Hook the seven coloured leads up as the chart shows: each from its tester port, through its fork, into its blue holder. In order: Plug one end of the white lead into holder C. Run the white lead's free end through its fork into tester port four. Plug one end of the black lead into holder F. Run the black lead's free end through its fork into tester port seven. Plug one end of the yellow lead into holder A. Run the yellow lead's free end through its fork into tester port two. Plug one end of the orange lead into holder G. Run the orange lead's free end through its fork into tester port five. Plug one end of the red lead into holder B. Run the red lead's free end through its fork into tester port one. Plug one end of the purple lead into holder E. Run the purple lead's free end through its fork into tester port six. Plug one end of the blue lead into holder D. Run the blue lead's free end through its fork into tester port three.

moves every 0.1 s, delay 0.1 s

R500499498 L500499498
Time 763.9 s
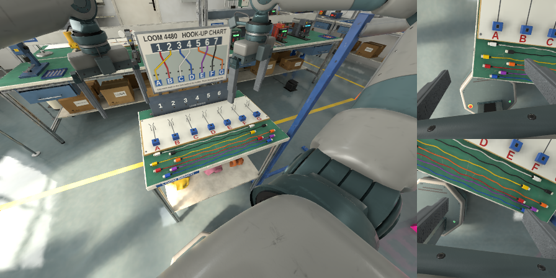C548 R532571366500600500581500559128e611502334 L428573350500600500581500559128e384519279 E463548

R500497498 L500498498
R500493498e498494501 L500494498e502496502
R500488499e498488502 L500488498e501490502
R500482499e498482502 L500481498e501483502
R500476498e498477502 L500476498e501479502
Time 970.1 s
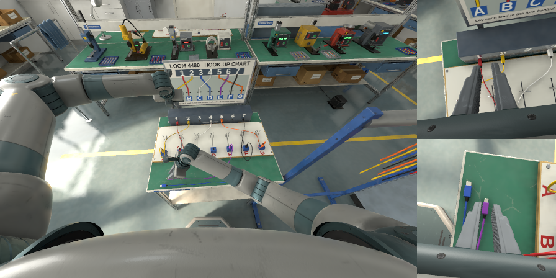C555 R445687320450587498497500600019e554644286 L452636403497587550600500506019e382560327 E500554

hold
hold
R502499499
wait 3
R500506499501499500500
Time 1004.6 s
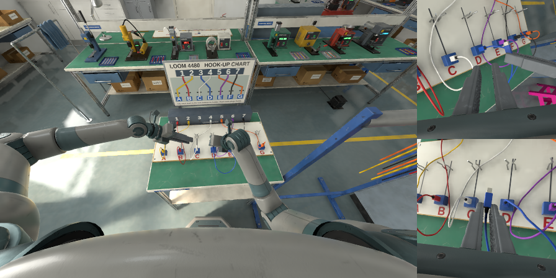C554 R504662362474584548596526506011e563651270 L470651355564572526576438484019e355583297 E500554

R507510564502501475500 L453493509523496528500
R506516560502501482500 L459492508524496528500e495498494
R503521555502500489500 L465492507523496528500e501504500
R501526551 L471492506522497527500
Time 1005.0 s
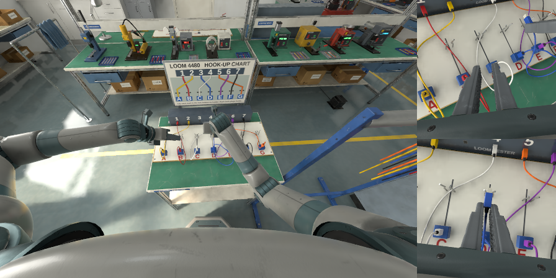C555 R506667381495587549600503505011e558644286 L456649358541578546591467475019e352581293 E500554

R499529544 L478493505519497523500
R498532535503500501500 L484495504515497517500
R498532526505500501500 L490497502509498511500
R500529519507500501500 L495498500505499506500
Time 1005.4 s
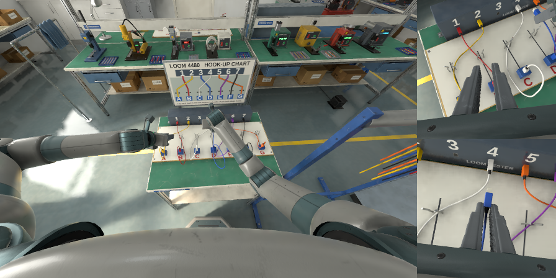C555 R505678397498586551600499505011e554639294 L447647360519574565597497475019e354585294 E500554

R500526514509500501500
R500522512509500502500
R500520512509499502500
R500517512508499501500
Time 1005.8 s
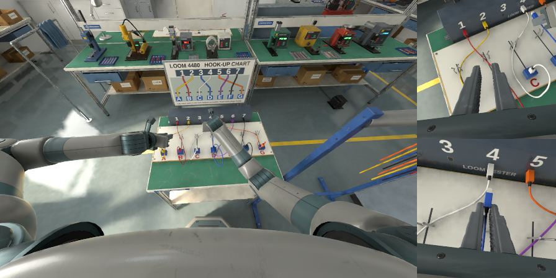C555 R505687402497581559600500506011e554641292 L447647360517573566597500475019e354586294 E500554

R496511509507500501500
R488501504506500501500
R479492500505500501500
R471484500
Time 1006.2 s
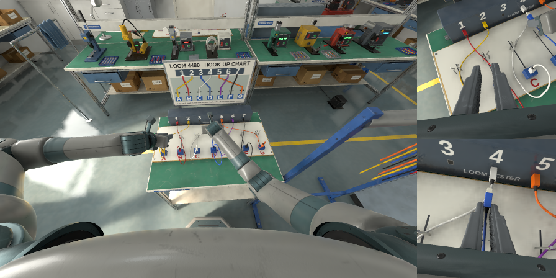C555 R501689405496576565600500506011e552642290 L447647360517573566597500475019e354586294 E500554

R465485503501500500500
R461492507497500500500
R465502510493500499500
R475509512489500499500
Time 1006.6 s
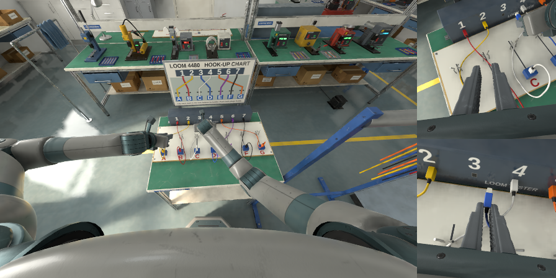C555 R490686407496576564600500506011e544639293 L447647360517573566597500475019e354586294 E500554

R486512512487500499500
R493512510487500500500
R497509506490500500500
hold
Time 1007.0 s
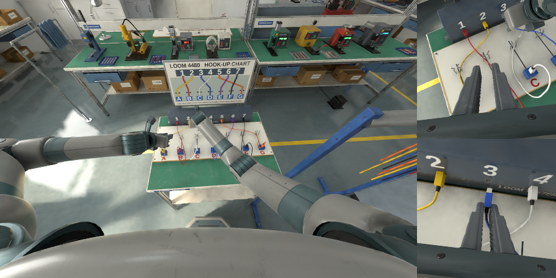C555 R485691411497586552600500506011e533627305 L447647360517573566597500475019e354586294 E500554

hold
hold
hold
hold
R500496502
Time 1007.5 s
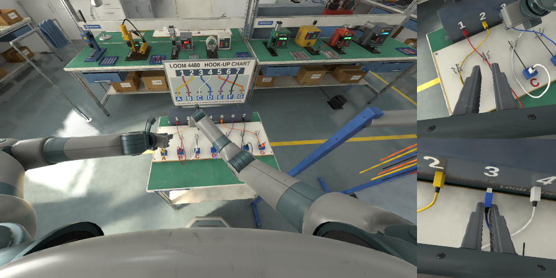C555 R485691412497587550600500506011e532626306 L447647360517573566597500475019e354586294 E500554

R499494504
R499494506
R499496506
R500498506
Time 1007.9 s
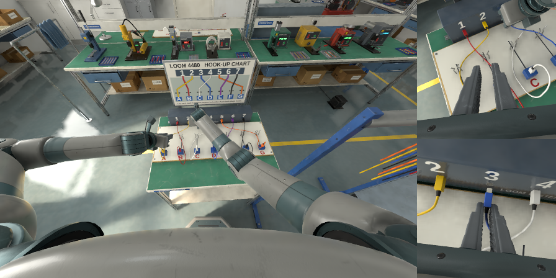C555 R484690413497587550600500506011e531624308 L447647360517573566597500475019e354586294 E500554

R500498507
R501498507
R501498508
R501498509
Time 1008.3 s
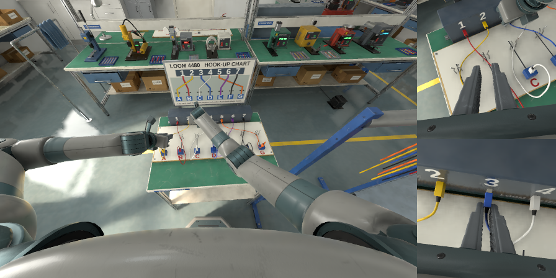C554 R484690415497587550600500506011e530622309 L447647360517573566597500475019e354586294 E500554

R501498511
hold
hold
hold
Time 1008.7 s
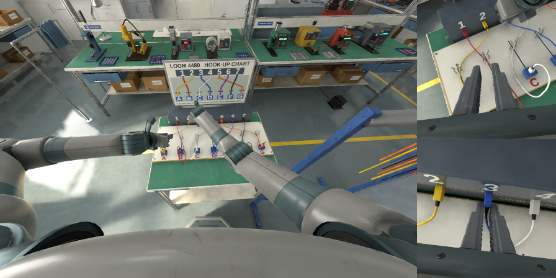C554 R484690418497587549600500506011e529619312 L447647361517573566597500475019e354586295 E500554

hold
R501498501
R502498498
R502498497
hold
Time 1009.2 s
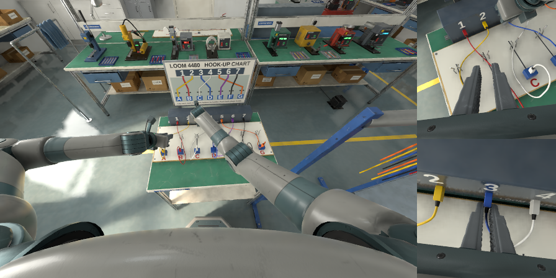C555 R484690416497587550600500506011e530621310 L447647360517573566597500475019e355586294 E500554

hold
hold
hold
hold
R501498498
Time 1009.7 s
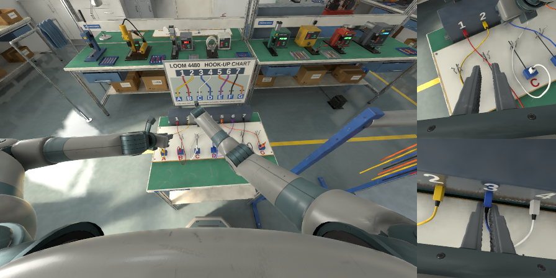C555 R484690416497587550600500506011e530621310 L447647360517573566597500475019e355586294 E500554

hold
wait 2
R502498498500500500510
R502498498500500500508
hold
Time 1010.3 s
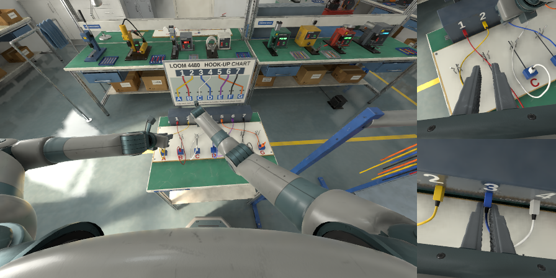C555 R484690417497587550600500506018e530621310 L447647360517573566597500475019e354586294 E500554

hold
R500495498
R501484494 L501499499
R504472489
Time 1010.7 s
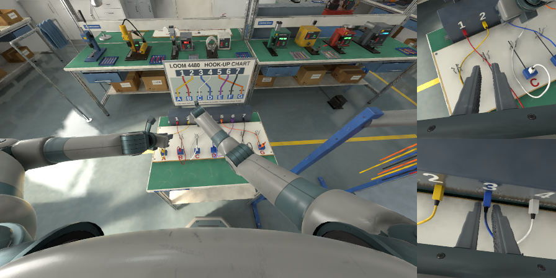C555 R484689417497587550600500506019e530621310 L447647360517573566597500475019e354586294 E500554

R510460482501500500500
R520457475503501500500
R535462467505501501500
R547471462506500501500
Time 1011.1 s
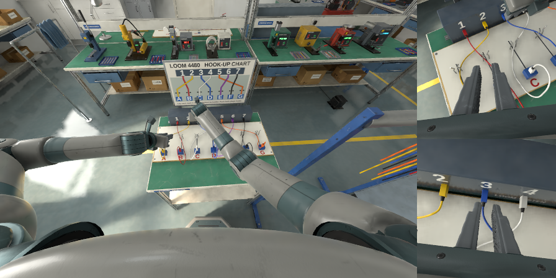C555 R487678412497586551600500506019e535627306 L447647360517573566597500475019e355586294 E500554

R555476460507500500500
R557478459508500500500
R557479459508500500500e554526462
R557479458508500500500
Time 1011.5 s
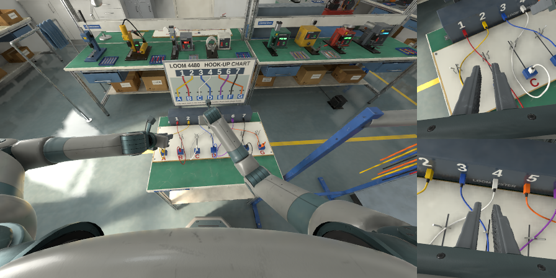C555 R505668397496581559600500506019e556643289 L447647360517573566597500475019e354586294 E500554

R558479458507500500500
R558479458507500501500
R558479459508501501500
R557479460508501500500
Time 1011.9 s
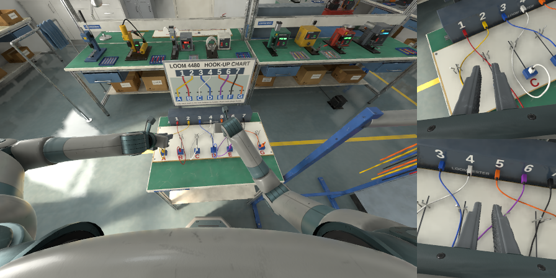C555 R524660382496575566600501506019e575648274 L447647360517573566597500475019e354586294 E500554

R554480461508500500500
R549482465507500500500
R539486472505500500500
R526490481e527496480
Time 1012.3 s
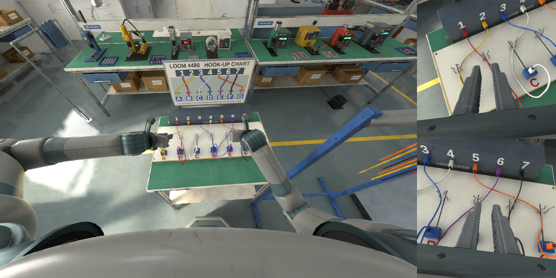C554 R542654370495569573600500506019e590649260 L446647360517573566597500475019e354586294 E500554

R514494490e516497491
Re507499498
R502499498
hold
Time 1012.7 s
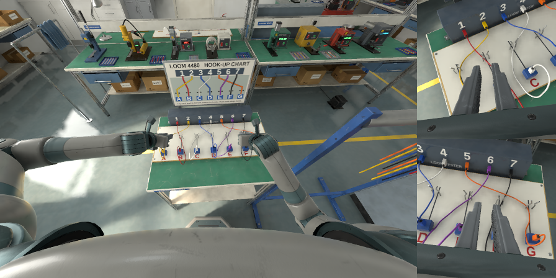C554 R546652366495567574600500506019e594648257 L446647360517573566597500475019e354586294 E500554

R501499499501500500500
hold
hold
hold
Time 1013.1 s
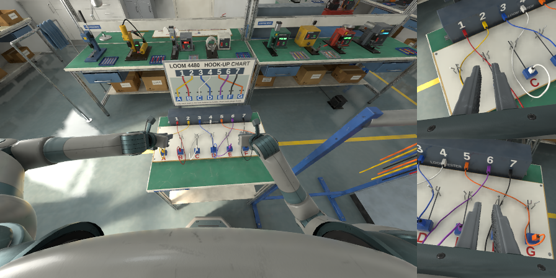C554 R546652366496567574600500506019e594648257 L447647360517573566597500475019e354586294 E500554

hold
hold
hold
hold
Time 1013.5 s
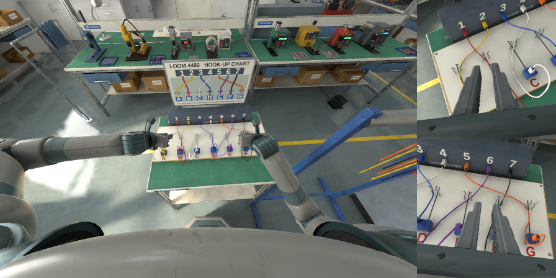C554 R547652366496567574600500506019e594648257 L446647360517573566597500475019e354586294 E500554

hold
hold
hold
hold
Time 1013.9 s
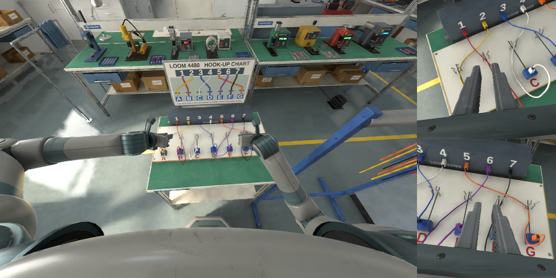C554 R547652366496567574600500506019e594648257 L446647360517573566597500475019e354586294 E500554

done
